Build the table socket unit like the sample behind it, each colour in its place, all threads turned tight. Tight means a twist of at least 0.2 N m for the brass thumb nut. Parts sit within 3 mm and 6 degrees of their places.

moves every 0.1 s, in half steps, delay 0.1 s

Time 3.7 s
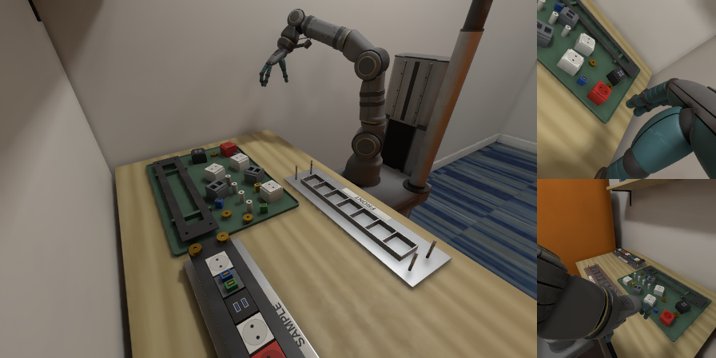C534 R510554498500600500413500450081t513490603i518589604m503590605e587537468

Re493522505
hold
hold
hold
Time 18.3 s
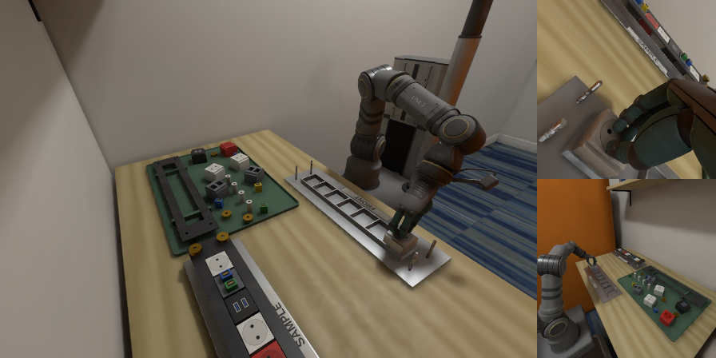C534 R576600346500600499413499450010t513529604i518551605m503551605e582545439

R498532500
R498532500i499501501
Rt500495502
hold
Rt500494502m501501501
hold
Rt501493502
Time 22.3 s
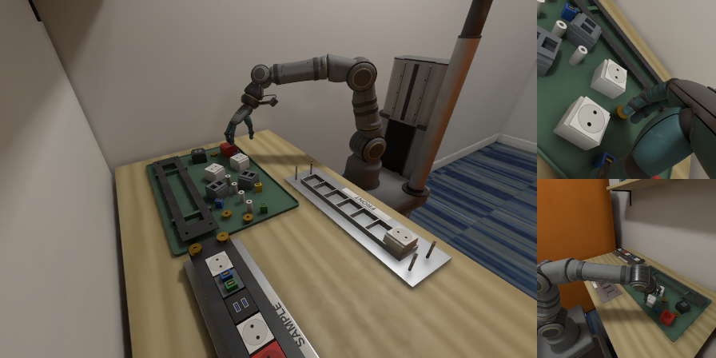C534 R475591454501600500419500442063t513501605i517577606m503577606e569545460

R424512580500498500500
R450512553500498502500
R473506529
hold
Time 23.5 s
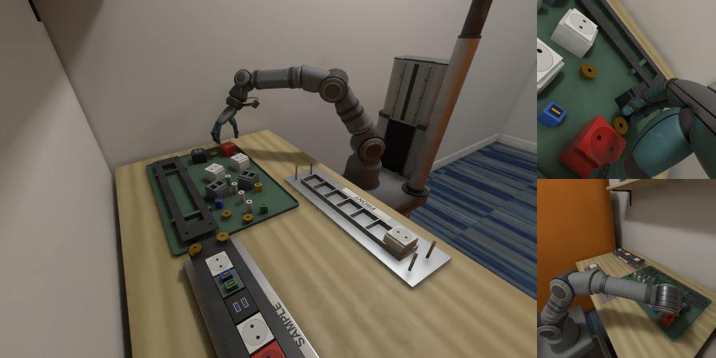C534 R463599467500600500419500441063t513501605i517577606m503577606e557551463

R500542500t500501500i500499500m500497500
R500530500t500504500i500497500m500495500
R500518500
R500510500i500497500m500495500
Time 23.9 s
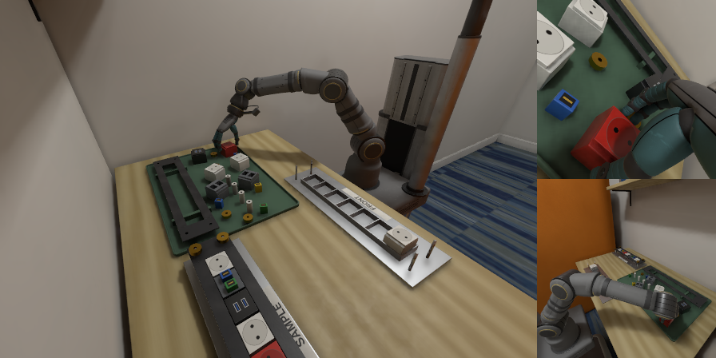C534 R463605467500600500419500441059t513503605i517575606m503574606e557552463

Rt500503500i500496500m500495500
Rt500503500m500495500
Rt500503500i500496500m500495500
Rt499500500i500496500m500499500
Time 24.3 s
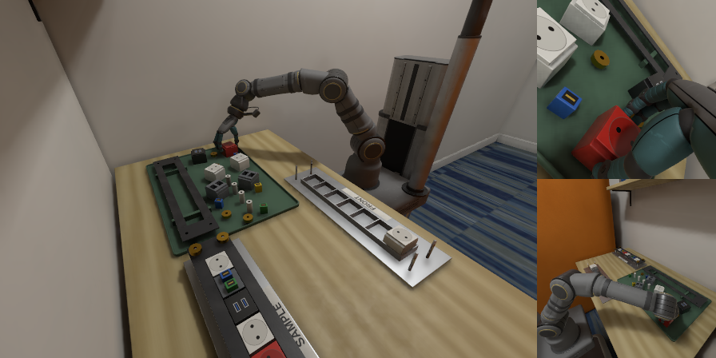C534 R463605467500600500419500441051t513506605i517571606m503569606e557552463

Rt500499500i500496500
Ri500496500
Rt500499500i500499500
R500494500t500509500i500495499m500496499
R502470498t501519498i500490498m501493498
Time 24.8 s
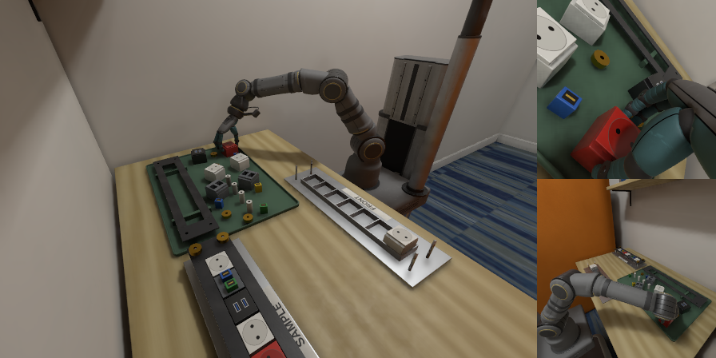C534 R463605467500600500419500441051t513505605i517568606m503568606e557552463

R507442493t501527496i500485497m501491498
R526420473t501525496
R548414451500502500500t501526495i500483497m500490498
R573426427
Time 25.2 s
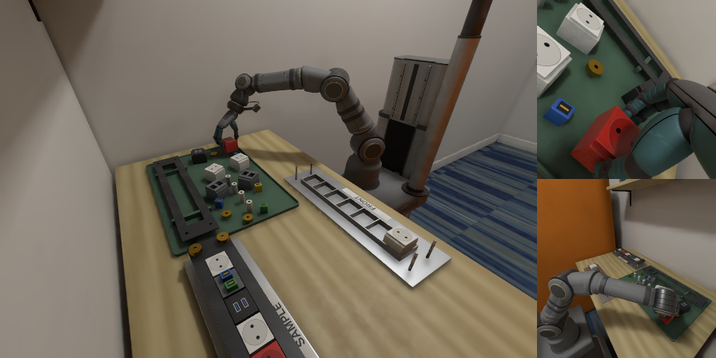C534 R464599466500600500419500441047t513508605i518567605m504567605e559550463

R588446412500504500500t502525496
R597466402
R602482399500504498500
R604492397
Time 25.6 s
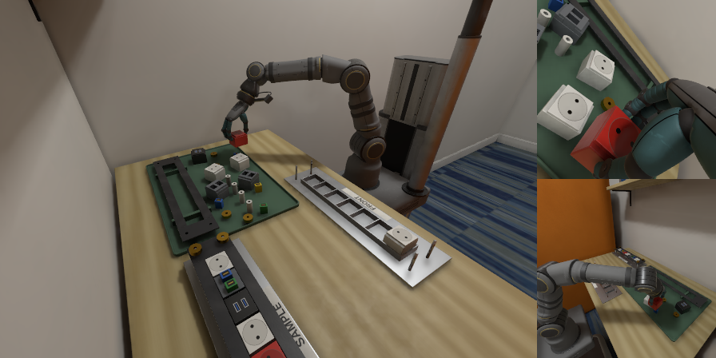C534 R477589453500600500418500443047t513508605i518566605m504567605e574543460

R604496397500502498500
R604498395500502500500
R604498397500502500500
R604500397500504500500
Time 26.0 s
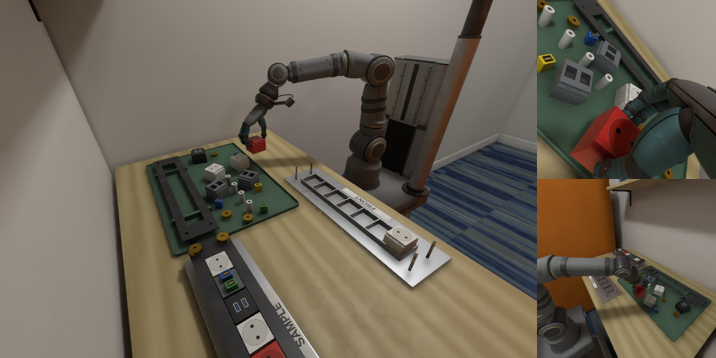C534 R493588437500600500417500444047t513507605i518566605m504567605e591540463

R604500397
R602500397
R602498397500504498500
R602500397
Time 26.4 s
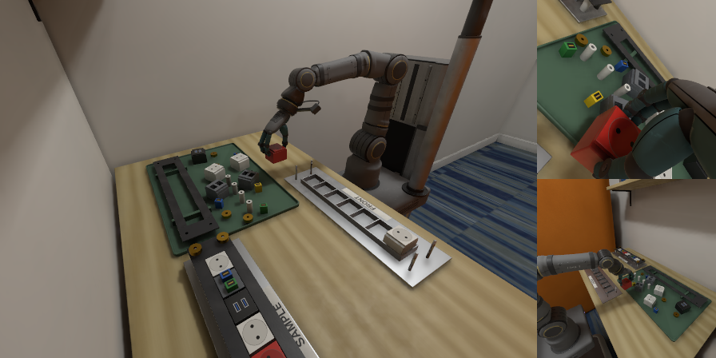C534 R510588420500600500416500445047t513507605i518566605m504567605e602541467

R604500397500504498500t503526495i499484497
R604500397
R604500397500504500500
R602500397
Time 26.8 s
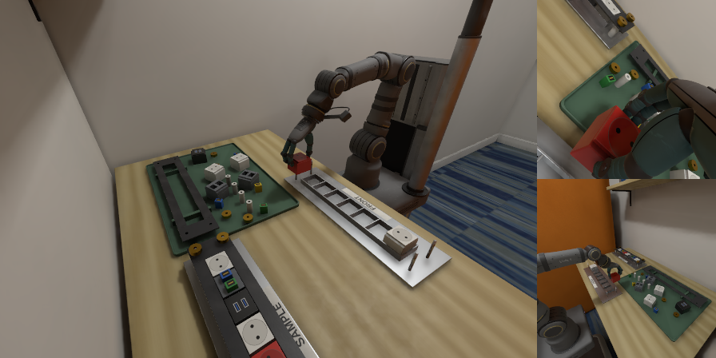C534 R528588402500600500415500447046t514508605i518566605m504567605e609542468

R602498397498504500500
R602498397
R604500397
R602500397500502498500
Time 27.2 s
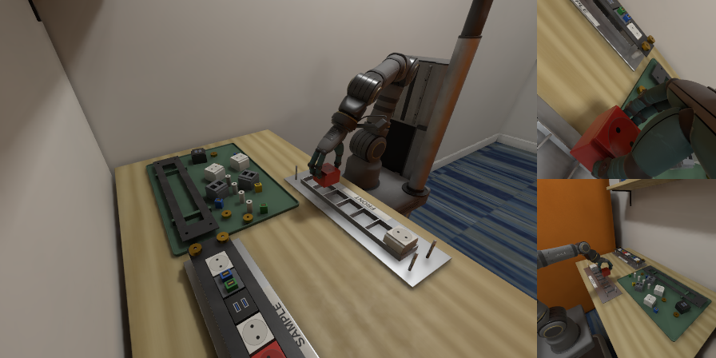C534 R542588387499600500414500449046t514508604i518566605m503567605e610542466

R599504400500504498500
R580522419
R555538444
R531536468
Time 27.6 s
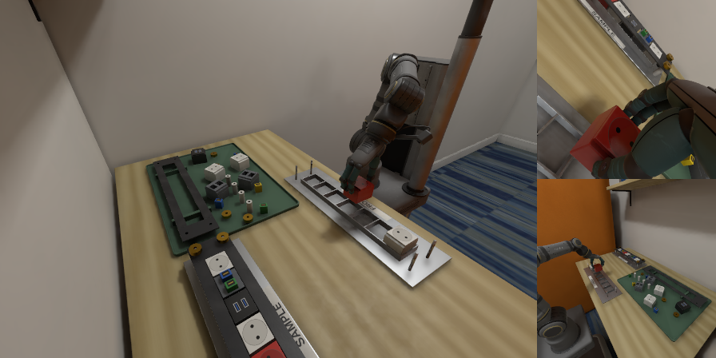C534 R559590370500600501413500450046t514508604i518566605m503567605e604541460

hold
Rt500526496
hold
hold
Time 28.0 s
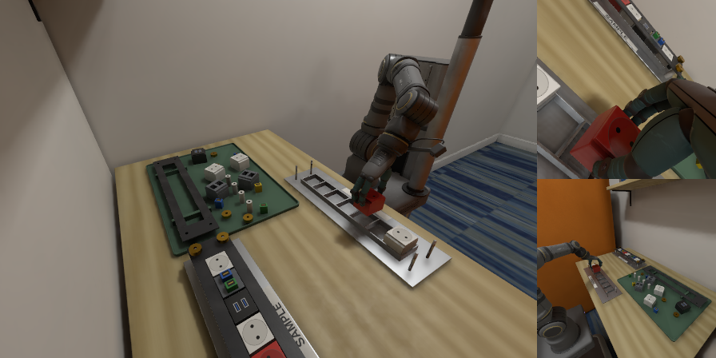C534 R562593367500600500413500450046t514508604i518566605m503567605e602541459

hold
R496518501499496496500
R492534501499494492500
R490538502496494489500
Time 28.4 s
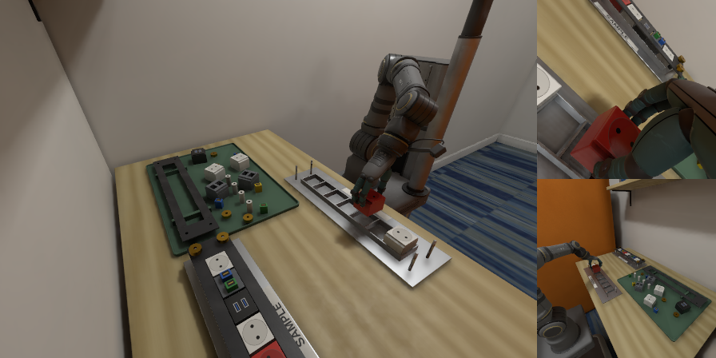C534 R562594367501600500413500450046t513507605i518566605m503567605e602541459

R490530502494496487500
R494520501
R496516503
R494510503500500498500
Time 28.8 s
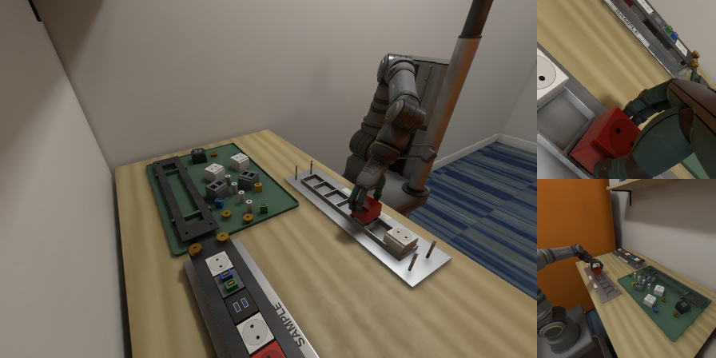C534 R561600367507600497415505448046t513507605i518566605m503567605e602541459

R490506504
hold
R492502503500500502500
R496502503503500504500
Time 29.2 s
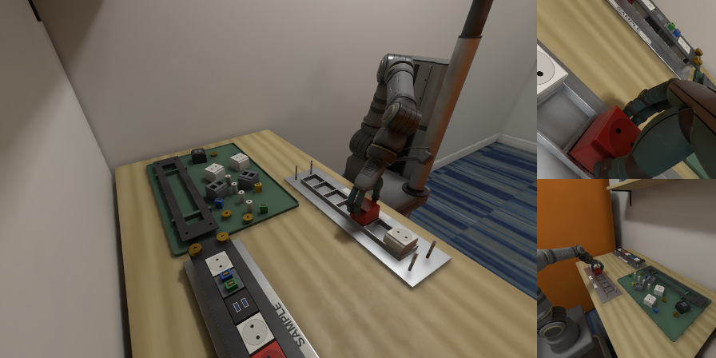C534 R561601367507600497415505448046t513507605i518566605m503567605e601541459

R498504500503500508500
R500504500504500510500
R502504498504500510500
R504504499504500510500
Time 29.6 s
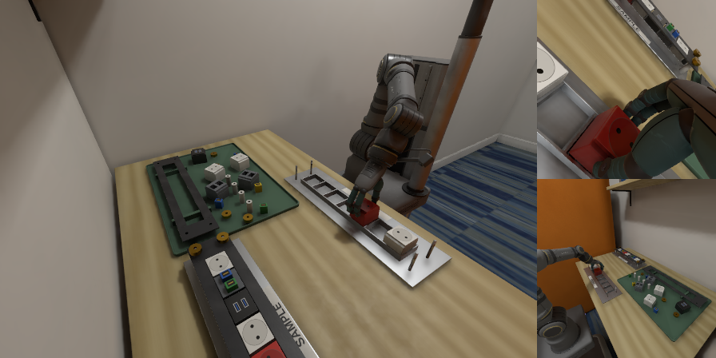C534 R561602368504600499415503448046t514507605i518566605m503566605e601541458

R504506497503500508500
hold
hold
hold
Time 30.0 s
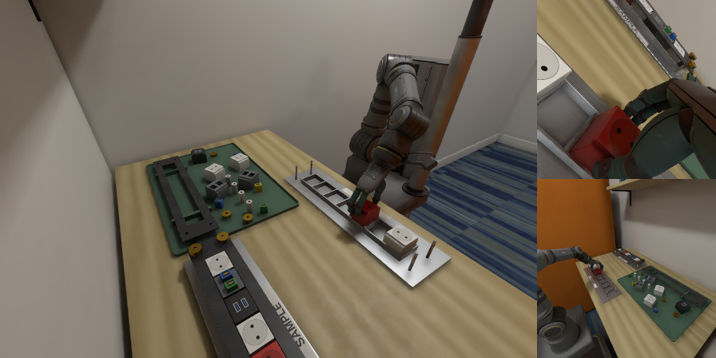C534 R561602367500600501415500448046t513507605i518566605m503566605e601540458

hold
Rt501520497i500488498m500493498
R498500502t500507500i500496500m500498500
Rt500499500i500501500m500501500
Rt500499500i500501500m500501500
Rt500498500i500502500m500502500
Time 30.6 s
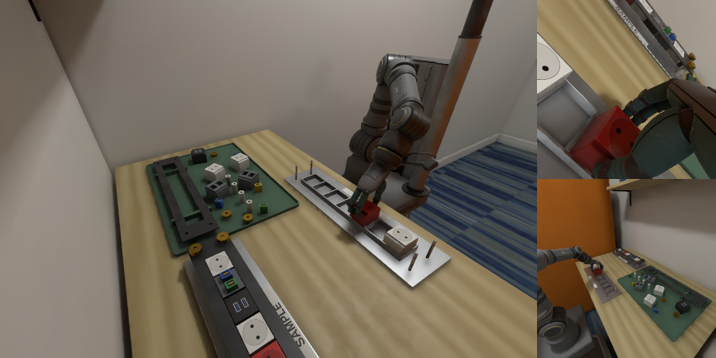C534 R561602367500600501415500448050t513506605i518568605m503568605e601541458

R498496500t500498500i500502500m500502500
R498488500t500495500i500506500m500507500
R498476500t500497500i500507500
R498470500t499499500i500505500
R498468500t499503500i500496500m500496500
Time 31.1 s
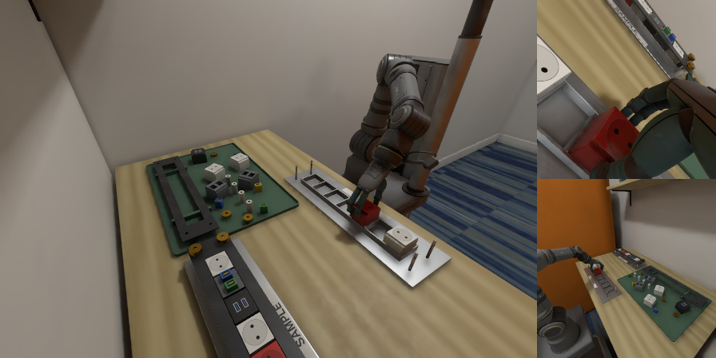C534 R561601367500600501415500448059t513502605i518573605m503574605e601541458

R498474498498502500500t499509500i500489500m500489500
R493484497498506500500t500512500i500488500m500488500
Rt500511500i500488500m500488500
R495498497498504498500t500511500i500488500m500488500
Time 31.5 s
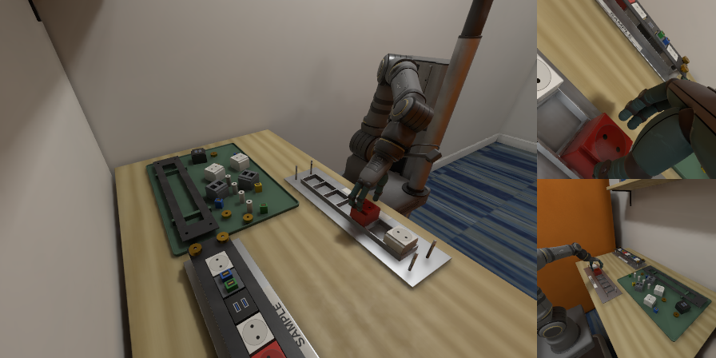C534 R561596367499600500414500449041t513511605i518564605m503564605e601541458

R498504498t500510500i500489500m500489500
R498510500t500510500i500494500m500494500
R498516500500500500500t500505499i500495499m500497499
R498522502t502523492i499483494m500491496
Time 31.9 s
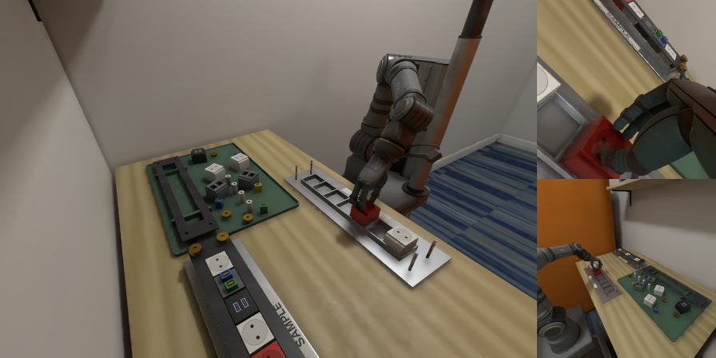C534 R561597366500600499413500450019t513522605i518553606m503553606e601540458

R498532500t505538480i499474487m501485493
R496536501t506540476i499475485m501486493
R496536501t504525485i499484491m500493498
R499534504t501488506i501511504m499509505
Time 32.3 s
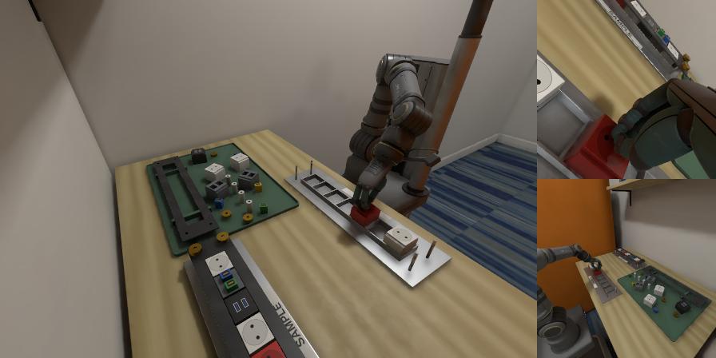C534 R560599366499600499413499450000t511539599i517541601m504542600e600540457

R499532504
R498500498500500500500m500509504
Rt502487505i500510504m500508504
Rt503485504i500510503m500508503
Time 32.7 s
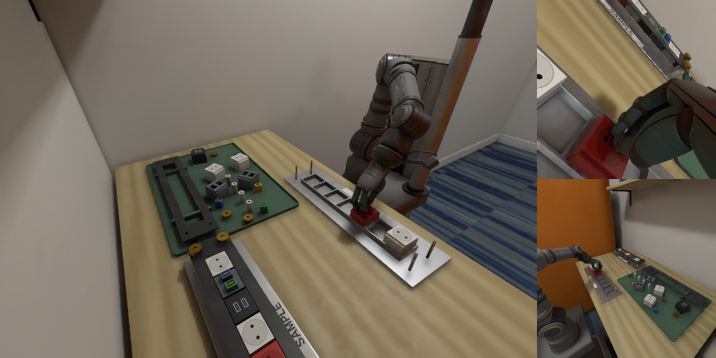C534 R560600366499600499413499450000t511536602i518547603m503548603e600540458

Rt503486503i500508502m500507502
Rt502488503i500506502
Rt501490502i500500501
R500516502i500497500m500500501
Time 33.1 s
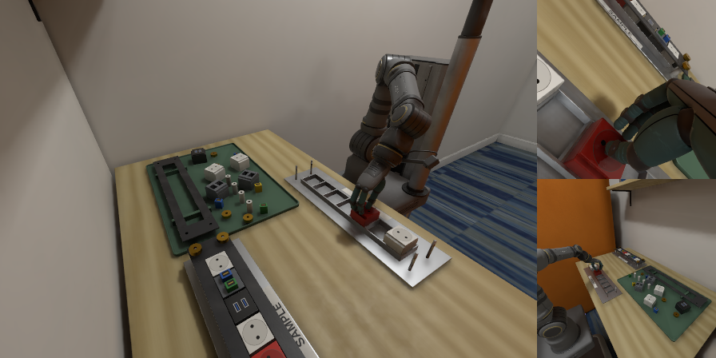C534 R560600366499600499413499450016t513527605i518556606m503555606e600540457

R503532506502500500500i500496499m500497500
R503528506m500497499
R501514506504500497500
R503502506m500497499
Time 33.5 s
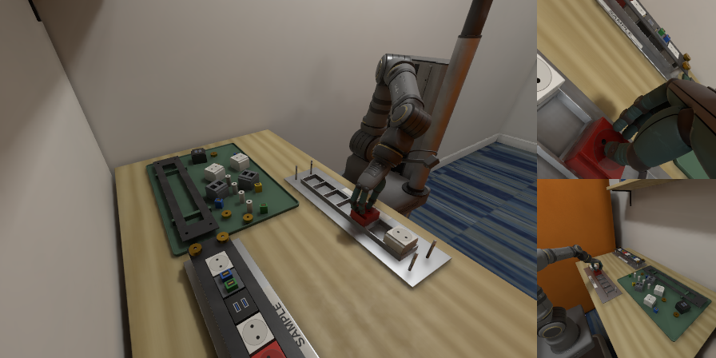C534 R560600366499600498413499450014t513527604i518552606m503555606e600540457

R508492509t500491502m500496499
R514492510i500499499
R517500513t499494501m500494498
R514512512t499503500m500491497
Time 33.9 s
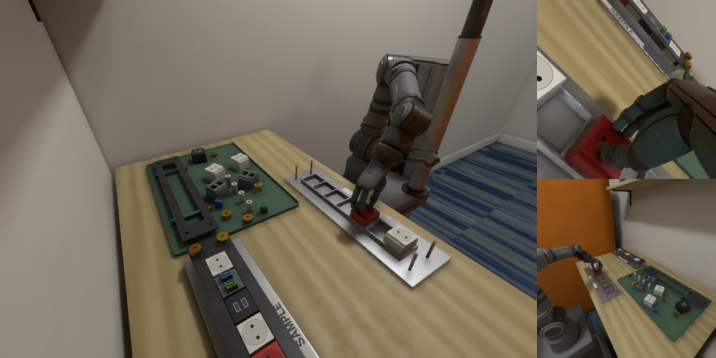C534 R561599367501600500413500450022t514521606i518553606m503558607e601541458

R512524508t499507499m500488495
R507532507m500484495
R507538505m500482494
R505540505t500504499m501479494
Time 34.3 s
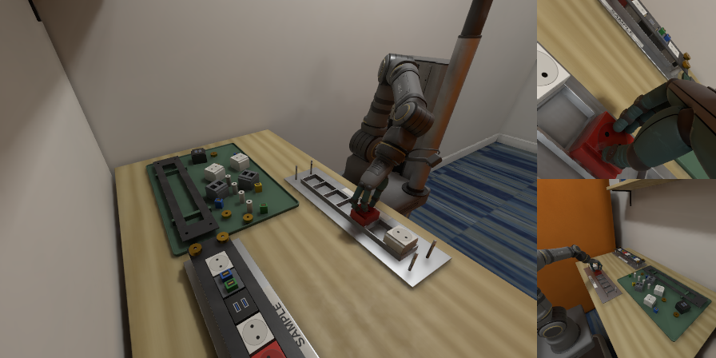C534 R562600368499600499414499450022t513523605i518552605m503563607e603541459

Rt500505499m501477493
Rt501506499m501475492
Rm501474490
Rt501507498m501472489
Rt501508498m501470488
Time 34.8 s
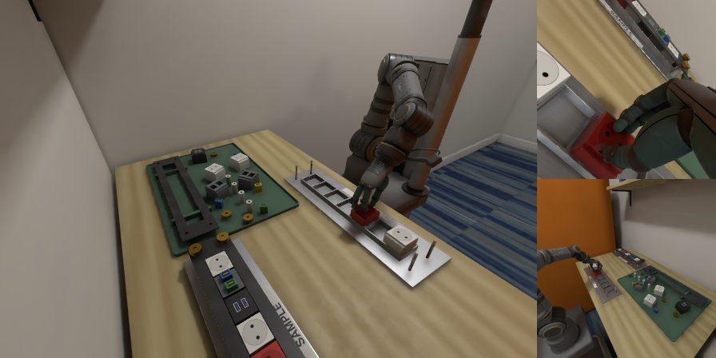C534 R562600368499600498414498450022t513523605i518552605m503563607e602541459

Rt501509498m502468487
R505532507m502467486
R507524507t501510499m501466485
R507514507t501509499m502465484
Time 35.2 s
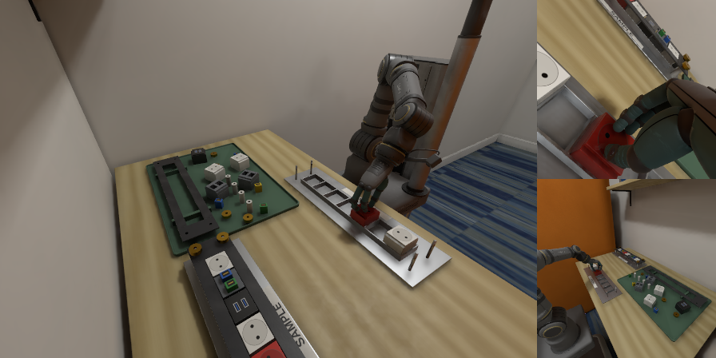C534 R562600367498600498414498449017t513526604i518552605m503561607e602541459

R510502509t500504500i500502501m501468485
R504484511503502495500t500493500i500509500m500475486
R493460519502502498500t500482501i500516500m500486489
R461446531500504502500t500475501i500518500m499512501
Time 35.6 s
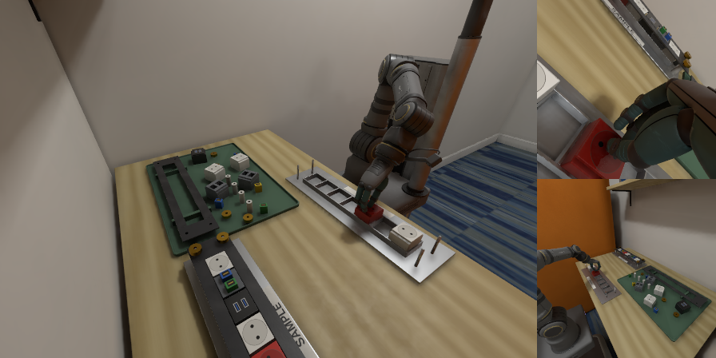C534 R563599368500600500414500450006t513529604i518556605m504537596e603541459

R426452551500506502500t500476500i500518500m499533510
R398470568503506504500m499531509
R384486579503508504500m500525504
R378494584
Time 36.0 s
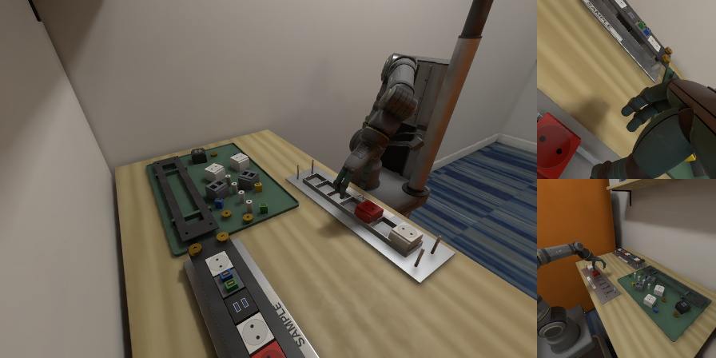C534 R552592376498600500412499452056t513503604i518576605m503568605e606541462

R378498584501508504500
R378500584501508506500
R376500584501508506500
R377502586503506506500
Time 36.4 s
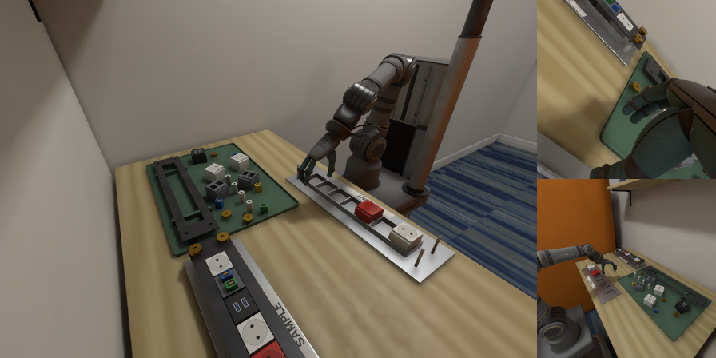C534 R530592391496600501410497456063t513502604i518577605m503577605e606541463

R377500586503506506500
R377500586503508506500
R376500584501508506500
R376502584501508506500
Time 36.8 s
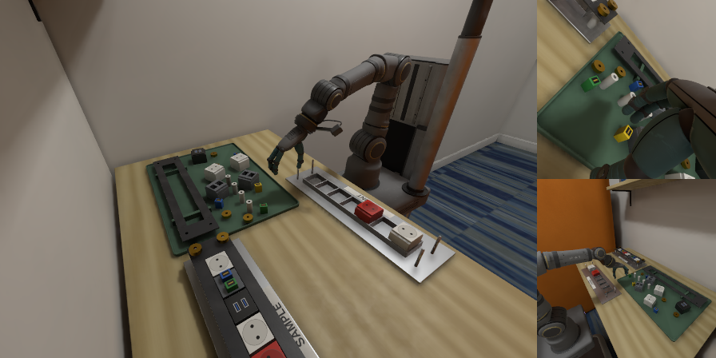C534 R513592403494600502409495459063t513502604i518577605m503577605e602540462

R376502584503506506500
R378502584503506506500
R379500586503508506500
R379500586
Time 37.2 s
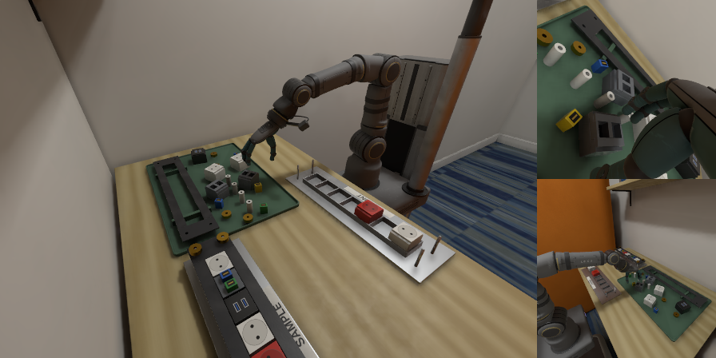C534 R494592416491600504408493462063t513502604i518577605m503577605e593540460

R377500586501508506500
R376502584501508506500
R376502584503508506500
R378502584503506506500
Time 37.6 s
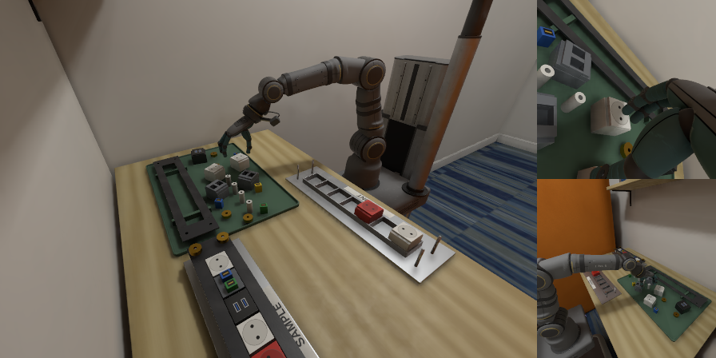C534 R474592429489599505406491466063t513502604i518577605m503577605e580542459

R378500584503506506500
R378500584503506506500
R380502583503508506500
R389506576
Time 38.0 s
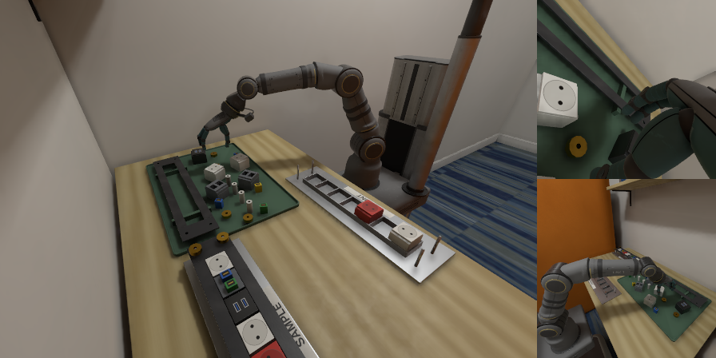C534 R455591443487599507406490469063t513502604i518577605m503577605e565547459

R404512565501506506500
R429512549
R458508529
R482504513500502502500
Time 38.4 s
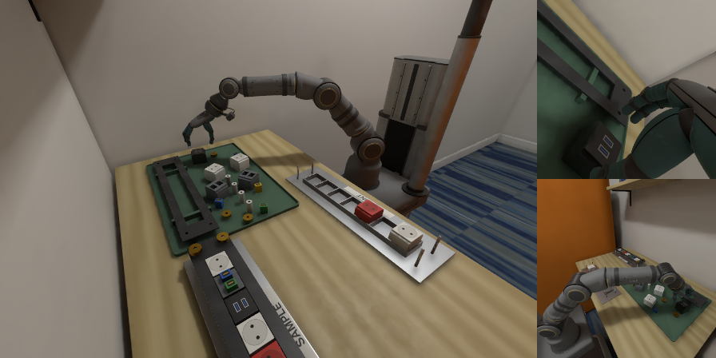C534 R441593453486599508405488472063t513502604i518577605m503577605e550557461

hold
R498500500
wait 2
R500502500
R496516501
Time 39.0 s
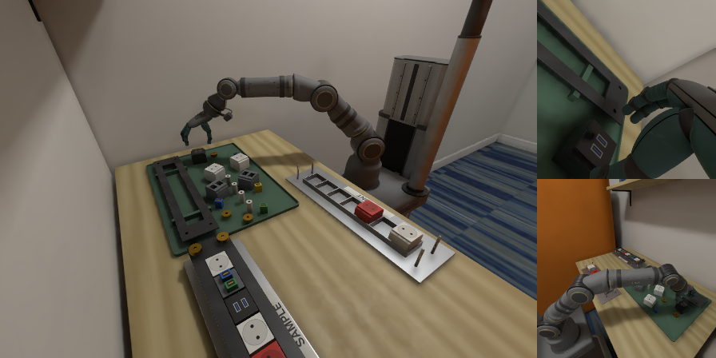C534 R439593454485599508405488472063t513502604i518577605m503577605e548559461

R494530501
R492546503
R490550504
R492548503
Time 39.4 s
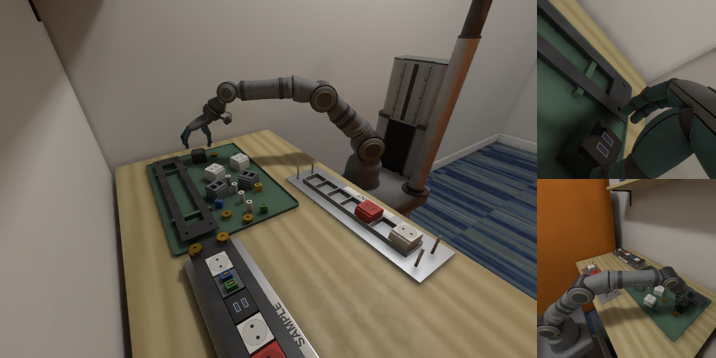C534 R438597454485599508405488472063t513502604i518577605m503577605e548559461

R494540503t499505500i500496500m500497500
R496530503t499507500i500494500m500495500
R496518503t500507500i500494500m500495500
R498510502t500506500i500494500m500495500
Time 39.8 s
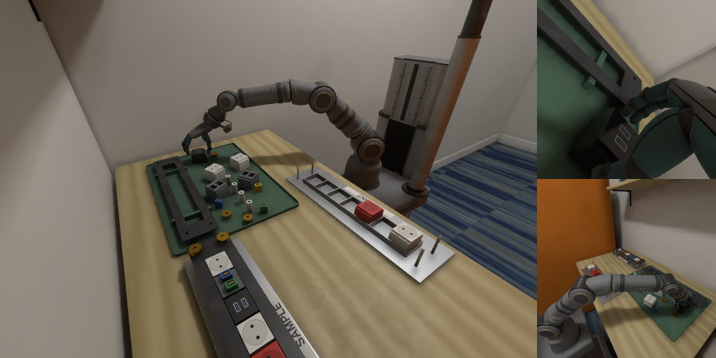C534 R437604454485599508405488472057t513505604i518574605m503575605e547560462

Rt500505500i500495500m500495500
R500502500t500500501i500499500m500495500
Rt500506500i500496500m500499500
Rt501516498i500490499m500496499
Rt502526495i500484498m500493498
Rt502526495i499483498m500492498
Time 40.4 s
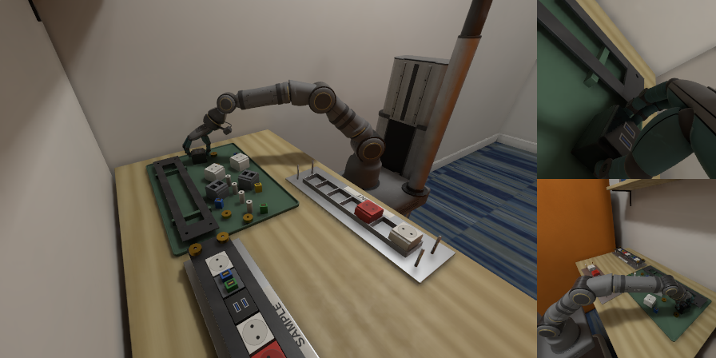C534 R437605455485599508405488472047t512510604i518569605m503570605e547560462

Rt502526495i499482498m500490499
R500494500
R498470498
R501440494m500491498
R520416476
R545408454500498500500
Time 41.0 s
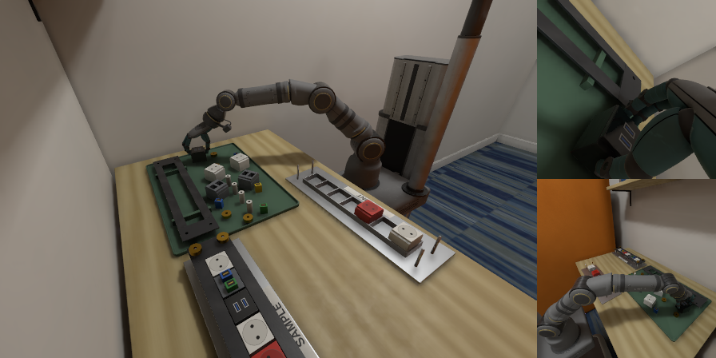C534 R437602454485599508405488472047t512510604i517569605m503570605e547561462

R575422430
R595444417500496500500
R610468410
R616484407500496500500
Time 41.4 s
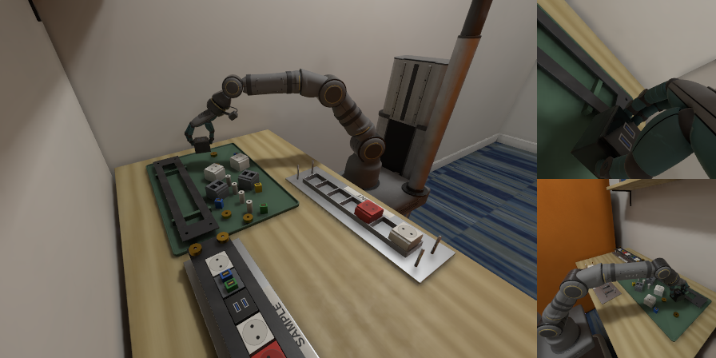C534 R446589445485598508405488471047t512510604i517569605m503569605e555553458

R620494406500494500500
R620498408
R623500410500494498500
R623500414500494498500
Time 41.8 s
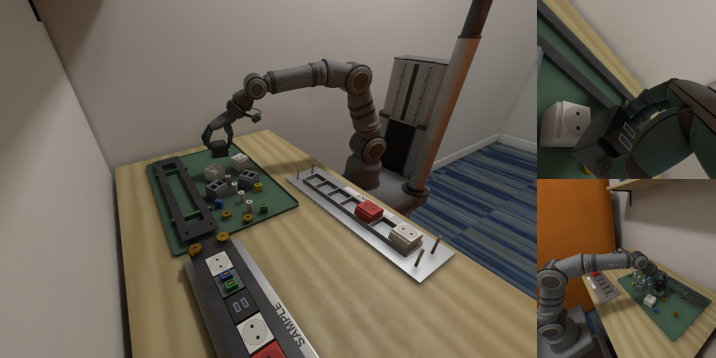C534 R467588428484598508406487469047t512510604i517569605m503569605e576543456

R626500416500492498500
R626500420500492498500
R629500423500492498500
R631500425500492498500
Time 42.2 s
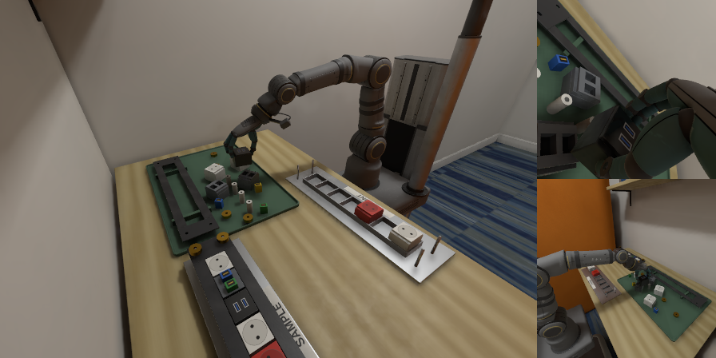C534 R487588415484598507407487465047t512510604i517569605m503569605e589540459

R632498429500492500500
R634498432500492500500
R637498438500490500500
R638500442500490498500
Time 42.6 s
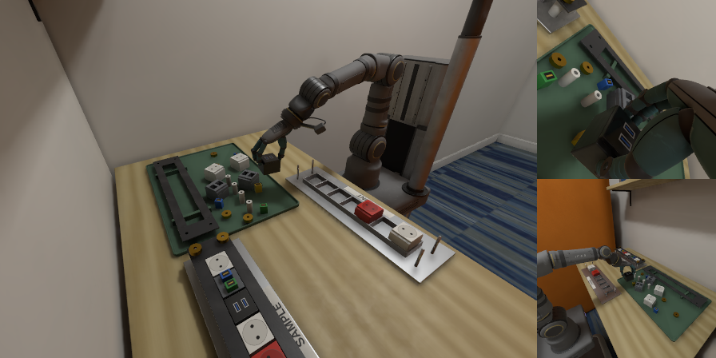C534 R506588404483598506409487461047t512510604i517569605m503569605e597540463

R639500448502490498500e559510526
R641500449502490498500
R642500453502488498500
R637504458500488498500
